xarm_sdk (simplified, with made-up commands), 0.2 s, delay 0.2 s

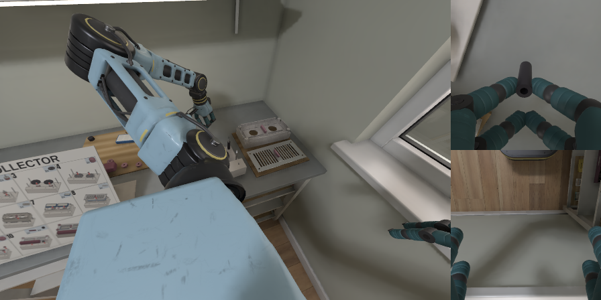R 410 -21 275, 0 0 -100, 0 100 0, 112, tips 19 -66 131, 19 66 131, -19 66 131, -19 -66 131. L 164 658 107, 12 8 -99, -53 85 1, 8, tips 18 10 131, 19 -13 131, -19 -6 130, -19 6 130. Base. Head 72 49. Camera 75 77 578, 20 63 -75, 95 -30 0
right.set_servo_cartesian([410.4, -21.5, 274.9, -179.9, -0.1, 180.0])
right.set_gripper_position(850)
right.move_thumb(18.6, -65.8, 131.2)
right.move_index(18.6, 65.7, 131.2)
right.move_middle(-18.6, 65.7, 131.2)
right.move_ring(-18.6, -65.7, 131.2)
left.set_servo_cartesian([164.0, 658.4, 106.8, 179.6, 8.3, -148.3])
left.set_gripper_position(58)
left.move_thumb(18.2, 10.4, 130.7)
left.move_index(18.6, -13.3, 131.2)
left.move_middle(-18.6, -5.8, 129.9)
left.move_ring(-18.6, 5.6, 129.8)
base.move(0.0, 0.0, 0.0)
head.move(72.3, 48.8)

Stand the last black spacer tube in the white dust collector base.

right.set_servo_cartesian([410.5, -21.2, 274.9, -179.9, -0.1, 180.0])
left.set_servo_cartesian([206.7, 595.1, 165.9, 180.7, 8.2, -129.4])
left.set_gripper_position(0)
left.move_thumb(18.2, 0.5, 126.4)
left.move_index(18.6, 3.0, 124.1)
left.move_middle(-18.6, 5.7, 124.2)
left.move_ring(-18.6, -5.9, 124.1)
base.move(-0.1, 0.0, 0.0)
